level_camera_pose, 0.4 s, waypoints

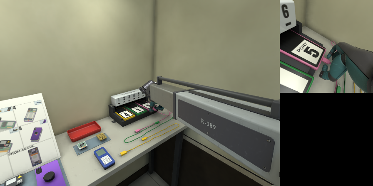R 95 462 856, -18 98 11, 80 8 60, 9, tips 16 27 104, 18 68 105, 7 33 75, -8 29 70, -17 30 62. Base. Camera 1253, 0 36 93, 100 1 0
R524616464482598511580508560009t500500500i500500500m500500500r500500500l500500500 B500500500

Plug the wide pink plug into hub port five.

R527609460482598510578508562008t501502500m499503510r499503507l500503508
